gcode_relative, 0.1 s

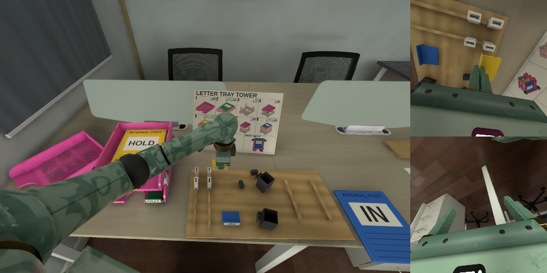R 169 -327 725, 41 0 -91, -2 100 -1, 110. L 520 103 871, 2 0 -100, 94 33 2, 1. Base. Head 20 44. Camera 134 28 1404, 68 25 -69, 34 -94 0

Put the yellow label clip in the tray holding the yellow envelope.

T2 G91 G1 X1.6 Y22.3 Z9.9 A0.1 B0.2 C0.2 S0.0
